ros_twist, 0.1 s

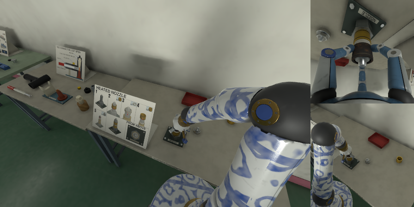R 467 123 119, 39 12 -91, 19 96 21, 45, tips 0 -29 145, 25 16 146, -29 16 146. Base. Camera 20 167 752, 69 14 -71, 20 -98 0

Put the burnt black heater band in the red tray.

twist: {linear: {x: 0.007, y: 0.004, z: 0.106}, angular: {x: -0.07, y: 0.33, z: 0.00}}
gripper: {position: 0.030}
thumb: {thumb_x: 0.000, thumb_y: 0.000, thumb_z: 0.000}
index: {index_x: 0.007, index_y: -0.010, index_z: 0.004}
middle: {middle_x: 0.000, middle_y: 0.000, middle_z: 0.000}
cmd_vel: {linear: {x: 0.000, y: 0.000}, angular: {z: 0.00}}
